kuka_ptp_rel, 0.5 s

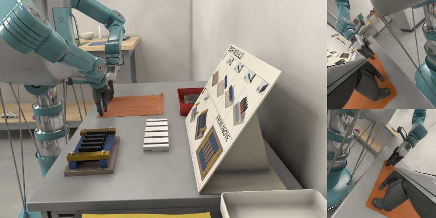R joints 54 57 -101 119 56 -29 -16, 272 -143 15, 0 0 -100, 12 99 0, 17, tips 16 25 124, 15 70 125, 6 43 74. L joints 61 36 -107 114 47 -34 2, 271 36 15, -1 0 -100, -4 100 0, 12, tips 15 -28 124, 15 -66 125, 7 -43 72. Torso joints 371. Base. Camera 508 -1170 383, 0 94 -34, 100 -1 -3

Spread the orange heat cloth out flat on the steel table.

R: PTP_REL {A1 0.59, A2 1.46, A3 1.48, A4 3.15, A5 -0.87, A6 -2.49, A7 3.07}
R: GRIP(24.0)
R: SET_thumb({thumb_x -0.5, thumb_y -2.1, thumb_z 0.1})
R: SET_index({index_x 0.4, index_y 2.0, index_z 0.0})
L: PTP_REL {A1 -0.19, A2 1.65, A3 2.15, A4 3.65, A5 -1.88, A6 -2.67, A7 3.38}
L: GRIP(20.1)
L: SET_thumb({thumb_x -0.5, thumb_y 6.3, thumb_z -0.1})
L: SET_index({index_x 0.5, index_y -7.3, index_z 0.4})
L: SET_middle({middle_x 0.1, middle_y 0.2, middle_z 1.9})
